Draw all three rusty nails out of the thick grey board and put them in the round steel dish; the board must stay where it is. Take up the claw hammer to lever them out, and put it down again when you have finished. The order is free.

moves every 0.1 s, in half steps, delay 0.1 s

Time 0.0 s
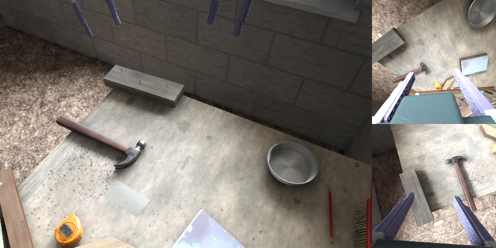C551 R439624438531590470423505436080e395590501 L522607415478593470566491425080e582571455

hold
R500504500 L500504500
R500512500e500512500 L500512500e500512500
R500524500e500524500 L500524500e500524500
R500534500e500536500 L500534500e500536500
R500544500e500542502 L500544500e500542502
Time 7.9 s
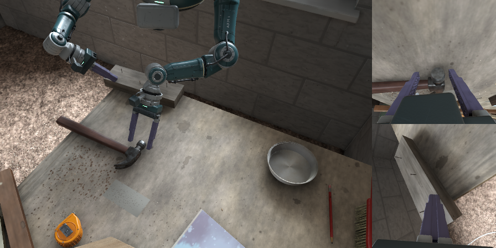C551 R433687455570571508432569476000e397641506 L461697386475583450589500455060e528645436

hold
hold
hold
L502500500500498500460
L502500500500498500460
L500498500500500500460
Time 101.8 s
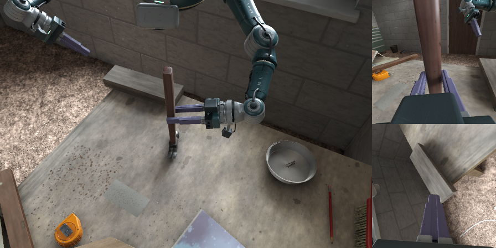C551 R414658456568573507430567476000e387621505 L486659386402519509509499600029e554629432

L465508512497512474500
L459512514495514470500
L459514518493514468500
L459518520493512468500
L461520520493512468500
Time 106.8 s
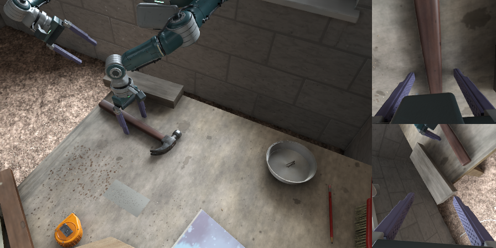C551 R414658456568573507430567476080e387621505 L456698409513599490557501582080e497619432

L498466504
L502452508
L507440514
L517432523
L527426529
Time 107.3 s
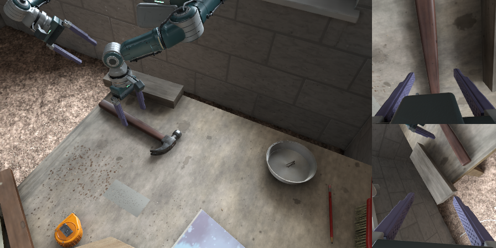C551 R414658456568573507430567476080e387621505 L456689411513599490557501582080e500612429

L533428534
L535438532
L529450525
L521464519
L511480513
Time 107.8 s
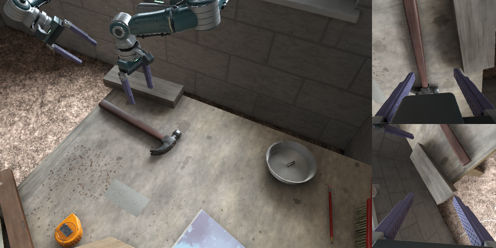C551 R414658456568573507430567476080e387621505 L464670419512599490557501582080e511600424

L504492506
hold
hold
hold
hold
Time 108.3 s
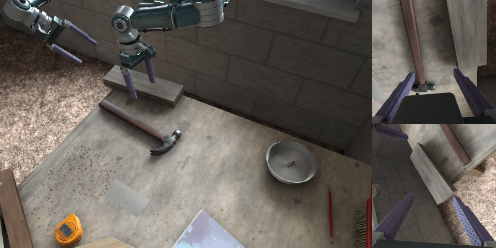C551 R414658456568573507430567476080e387621505 L465667420513599490557501582080e512598424

hold
hold
hold
hold
hold
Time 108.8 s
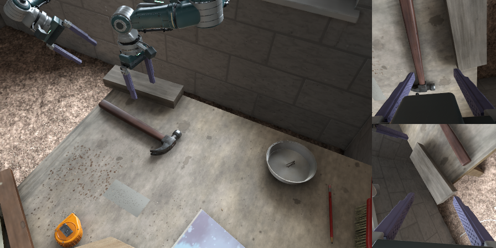C551 R414658456568573507430567476080e387621505 L465667420513599490557500582080e512598424

hold
hold
hold
hold
hold
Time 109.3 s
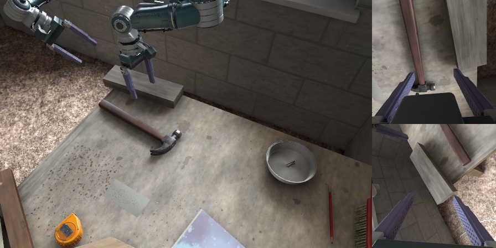C551 R414658456568573507430567476080e387621505 L465667420513599490557500582080e512598424

done
